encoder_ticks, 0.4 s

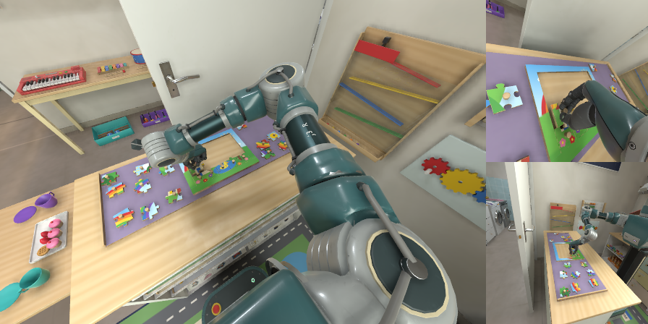R joints 96 27 -110 106 61 -95 129, 534 -81 50, -2 0 -100, 67 -74 -1, 3, tips 15 37 125, 24 55 126, 6 56 126, -9 40 61, -21 40 55. Torso joints 623. Base. Camera 118 -42 541, 53 -33 -78, -53 -85 0
3135,2359,791,3257,2743,970,3516,3,15,37,125,24,55,126,6,56,126,-9,40,61,-21,40,55,623,0,0,2048

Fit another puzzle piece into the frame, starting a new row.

3137,2357,787,3258,2741,975,3521,0,16,44,123,23,52,124,6,54,125,-10,40,62,-21,40,55,622,0,0,2048
